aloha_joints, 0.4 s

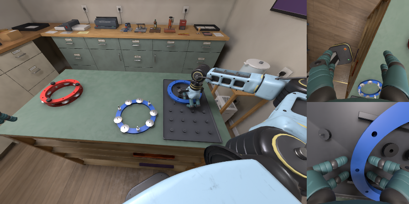R joints 97 88 -109 110 -94 79 -139, 397 -419 1, 0 0 -100, 95 -31 0, 38, tips 19 -27 111, 19 27 112, -19 27 111, -19 -27 111. L joints 125 70 -107 104 -75 102 21, 437 342 199, 0 0 -100, 98 -21 0, 112, tips 19 66 131, 19 -66 131, -19 -66 131, -19 66 131. Torso joints 679. Base. Head -26 49. Camera 123 -35 496, 59 -29 -76, -44 -90 0
[2.175, 1.219, -1.870, 1.812, -1.310, 1.783, 0.375, 1.00, 0.019, 0.066, 0.131, 0.019, -0.066, 0.131, -0.019, -0.066, 0.131, -0.019, 0.066, 0.131, 1.694, 1.528, -1.899, 1.923, -1.638, 1.374, -2.422, 0.34, 0.019, -0.027, 0.111, 0.019, 0.027, 0.112, -0.019, 0.027, 0.111, -0.019, -0.027, 0.111, 0.679, 0.000, 0.000, 0.000, -0.460, 0.856]

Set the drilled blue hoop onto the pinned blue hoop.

[2.175, 1.218, -1.870, 1.812, -1.310, 1.783, 0.375, 1.00, 0.019, 0.066, 0.131, 0.019, -0.066, 0.131, -0.019, -0.066, 0.131, -0.019, 0.066, 0.131, 1.694, 1.528, -1.899, 1.923, -1.638, 1.374, -2.422, 0.23, 0.019, -0.020, 0.109, 0.019, 0.021, 0.109, -0.019, 0.020, 0.109, -0.019, -0.020, 0.109, 0.679, 0.000, 0.000, 0.000, -0.459, 0.856]
